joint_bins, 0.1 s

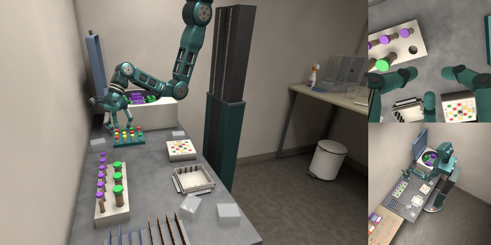R joints -6 10 111 19 -86 154, 472 79 219, 0 -1 -100, -79 -61 0, 40, tips 0 -29 153, 24 14 152, -24 14 152. Torso joints 820. Base. Camera 526 893 610, -37 -83 -42, -92 40 3

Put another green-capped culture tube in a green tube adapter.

115 134 114 123 137 132 69 128 128 128 128 128 128 128 128 128 128 128 128 128
